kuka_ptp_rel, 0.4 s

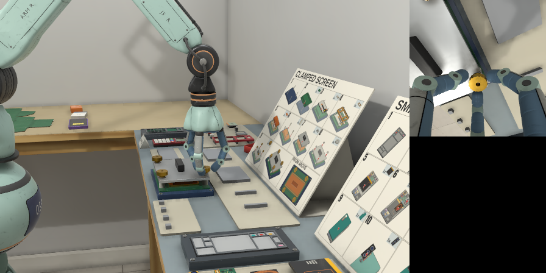R joints 9 27 106 2 39 46, 463 -73 61, 1 0 -100, 56 -83 1, 31, tips 0 -23 146, 20 12 146, -21 12 147. Torso joints 274. Base. Camera 250 -1191 410, 18 95 -24, 98 -19 -1

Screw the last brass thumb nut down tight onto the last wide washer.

PTP_REL {A1 -0.05, A2 -0.08, A3 0.12, A4 -0.09, A5 -0.13, A6 -50.01}
GRIP(30.5)
